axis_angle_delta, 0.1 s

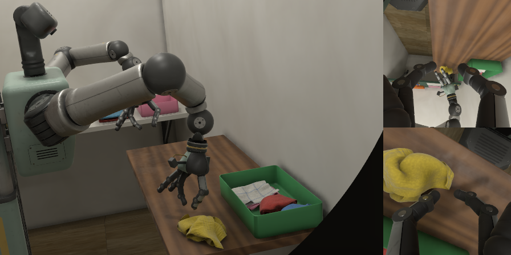R 414 -253 66, -27 -11 -96, -48 88 4, 22, tips 0 -21 145, 23 102 129, 0 18 146, -23 103 129. L 403 190 195, 0 -57 -82, 100 -1 0, 34, tips 0 27 145, 23 -102 129, 0 -25 147, -23 -102 129. Base. Camera 53 -1603 686, 27 92 -27, 95 -30 -9

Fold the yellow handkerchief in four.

right position: -0.1 0.1 -0.4; rotation: -0.22 0.02 -0.97 4.6; gripper: 2.1; thumb: 0.0 0.0 0.1; index: 0.0 0.1 -0.1; middle: 0.0 0.0 0.0; ring: 0.0 0.0 0.0
left position: 0.0 0.0 0.0; gripper: 3.4; thumb: 0.0 -0.1 0.0; index: 0.0 -0.1 -0.1; middle: 0.0 0.0 0.0; ring: 0.0 0.0 0.1
base: 0.0 0.0 0.0
